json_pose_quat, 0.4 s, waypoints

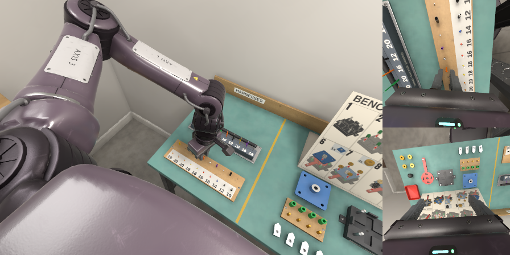R 483 -353 321, 0 0 -100, 0 100 0, 110. L 392 182 37, 0 0 -100, -97 24 0, 17. Base. Head 35 54. Camera 116 41 641, 47 33 -81, 57 -82 0
{"right": {"position": [0.483, -0.353, 0.321], "rotation": [0.002, 0.000, -1.000, -0.001], "gripper": 0.110}, "left": {"position": [0.392, 0.182, 0.037], "rotation": [0.000, -0.616, 0.787, 0.001], "gripper": 0.017}, "base": [0.000, 0.000, 0.000], "head": [0.610, 0.949]}

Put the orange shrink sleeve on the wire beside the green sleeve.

{"right": {"position": [0.482, -0.353, 0.322], "rotation": [0.001, 0.000, -1.000, -0.001]}, "left": {"position": [0.391, 0.181, 0.030], "rotation": [-0.002, -0.613, 0.790, 0.000]}, "head": [0.608, 0.949]}
